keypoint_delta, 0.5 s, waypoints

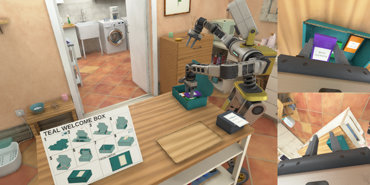R 399 476 1592, -44 90 -4, 90 44 -6, 32. L 318 708 1178, 0 100 0, -29 0 96, 55. Base. Camera 800, -3 49 87, 100 6 0

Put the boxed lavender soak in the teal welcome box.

R500500500500500500500500500 L501534500502500491497500508 B500500500
